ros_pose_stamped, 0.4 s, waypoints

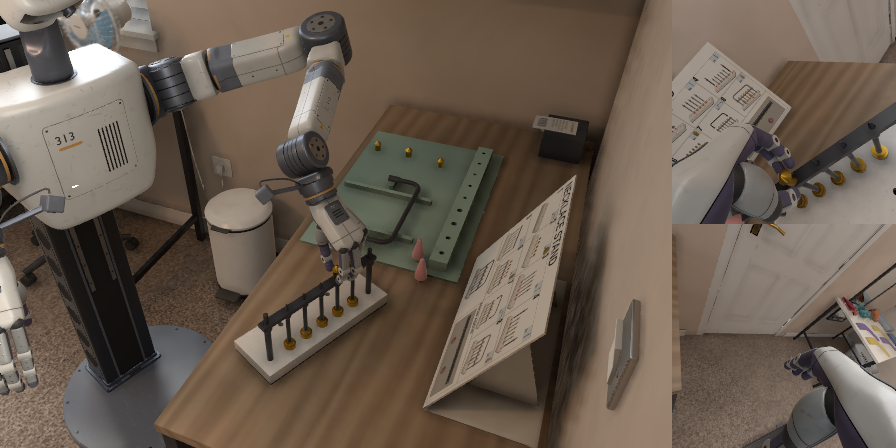R 443 -299 241, 0 0 -100, 91 -41 0, 96, tips 15 -12 123, 21 106 124, 4 106 125, -13 107 122, -28 104 102. L 579 191 139, 0 0 -100, -100 9 0, 21, tips 15 -29 125, 24 -64 126, 7 -65 125, -10 -40 62, -21 -39 56. Base. Camera 1135 -402 897, -54 57 -62, 73 68 -1
right_pose: {position: {x: 0.4429, y: -0.2985, z: 0.2412}, orientation: {x: 0.840, y: 0.542, z: -0.002, w: 0.002}}
right_gripper: {position: 0.0960}
right_thumb: {thumb_x: 0.0149, thumb_y: -0.0120, thumb_z: 0.1231}
right_index: {index_x: 0.0211, index_y: 0.1056, index_z: 0.1242}
right_middle: {middle_x: 0.0040, middle_y: 0.1063, middle_z: 0.1253}
right_ring: {ring_x: -0.0125, ring_y: 0.1067, ring_z: 0.1216}
right_little: {little_x: -0.0281, little_y: 0.1044, little_z: 0.1022}
left_pose: {position: {x: 0.5788, y: 0.1912, z: 0.1391}, orientation: {x: 0.675, y: -0.738, z: -0.001, w: 0.001}}
left_gripper: {position: 0.0210}
left_thumb: {thumb_x: 0.0147, thumb_y: -0.0287, thumb_z: 0.1245}
left_index: {index_x: 0.0242, index_y: -0.0644, index_z: 0.1255}
left_middle: {middle_x: 0.0067, middle_y: -0.0650, middle_z: 0.1253}
left_ring: {ring_x: -0.0098, ring_y: -0.0396, ring_z: 0.0621}
left_little: {little_x: -0.0213, little_y: -0.0385, little_z: 0.0563}
base: {forward: 0.0000, left: 0.0000, turn_left: 0.000}

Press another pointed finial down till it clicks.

right_pose: {position: {x: 0.4428, y: -0.2986, z: 0.2409}, orientation: {x: 0.840, y: 0.542, z: -0.002, w: 0.002}}
left_pose: {position: {x: 0.5796, y: 0.1920, z: 0.1577}, orientation: {x: 0.675, y: -0.738, z: -0.001, w: 0.001}}
left_gripper: {position: 0.0213}
left_thumb: {thumb_x: 0.0149, thumb_y: -0.0287, thumb_z: 0.1247}
left_index: {index_x: 0.0234, index_y: -0.0651, index_z: 0.1255}
left_middle: {middle_x: 0.0067, middle_y: -0.0647, middle_z: 0.1252}
left_ring: {ring_x: -0.0098, ring_y: -0.0395, ring_z: 0.0657}
left_little: {little_x: -0.0207, little_y: -0.0383, little_z: 0.0583}
base: {forward: 0.0000, left: -0.0001, turn_left: 0.000}
